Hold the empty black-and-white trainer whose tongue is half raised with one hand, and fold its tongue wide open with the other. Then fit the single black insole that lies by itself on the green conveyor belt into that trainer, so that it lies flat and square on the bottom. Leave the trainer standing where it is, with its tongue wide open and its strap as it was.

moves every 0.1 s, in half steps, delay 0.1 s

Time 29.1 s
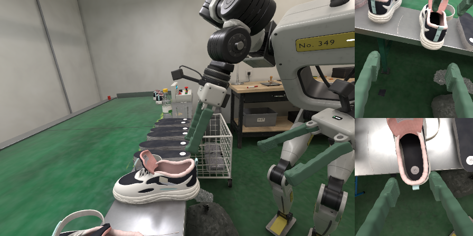C519 R506553351461592501503501600057e539457417 L547557330414550505506500600109e670500273

hold
R499502501
hold
hold
Re496506501
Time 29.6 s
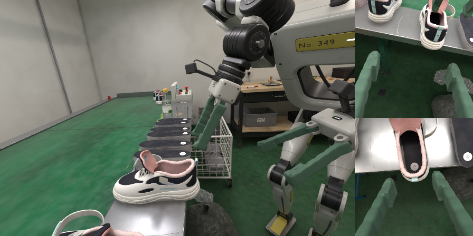C519 R509551351457590501503500600060e543453416 L547557330414550505506500600109e670500273

R500500500e489518503
Re486524503
R497510500500500503540
R494528500500502514540
R493546499501502521540
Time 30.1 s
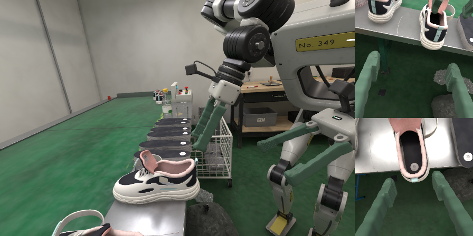C519 R508554351453588501504500600063e541458415 L547557330414550505506500600109e670500273

R490554499501500521540e507550473
R484554499500500520534e496566482
R480558500500500514500e493570487
R479560501500500508500e493562493
R476558501
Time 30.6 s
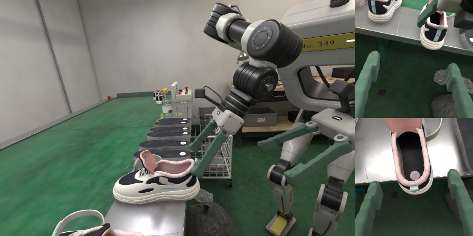C519 R504568351441581503504500600108e541471411 L548557330414550505506500600109e670500273

R473554501
R473550501
R475544500
R476536501
R479528501
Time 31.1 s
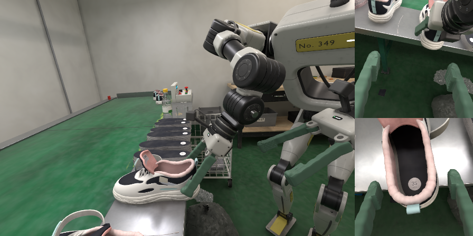C519 R497582351440580503504500600108e540482410 L547557330414550505506500600109e670500273

R489514500
hold
hold
R500498500500500500460
R500500500500500500460
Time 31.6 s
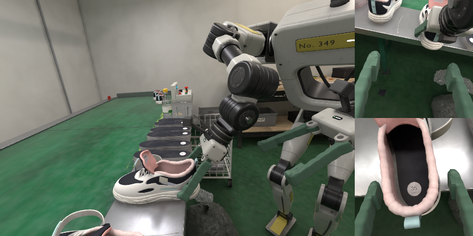C519 R495584351440580502504500600108e540485410 L548557330414550505506500600109e670500273

R500500500500500500460
R500500500500500500460
R500500500500500500460
R500500500500500500490
R500500500500500500490
